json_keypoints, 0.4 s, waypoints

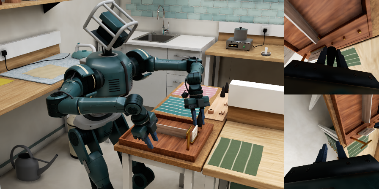R 524 -248 1004, 9 43 -90, -10 90 42, 29. L 536 91 966, 29 -18 -94, 50 86 -1, 29. Base. Camera 1212 -1123 1642, -60 71 -36, 76 65 0
{"right": {"points": [514.1, -299.0, 1112.3, 526.7, -269.9, 994.0, 522.0, -225.6, 1014.6]}, "left": {"points": [501.1, 111.8, 1078.9, 547.8, 111.9, 965.8, 523.3, 69.7, 966.1]}, "base": [0.0, 0.0, 0.000]}

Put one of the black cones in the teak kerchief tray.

{"right": {"points": [514.0, -298.9, 1112.3, 526.6, -269.8, 994.0, 521.9, -225.5, 1014.6]}, "left": {"points": [501.2, 110.6, 1063.9, 541.4, 99.2, 950.9, 531.1, 81.5, 950.9]}, "base": [-0.1, 0.0, 0.000]}
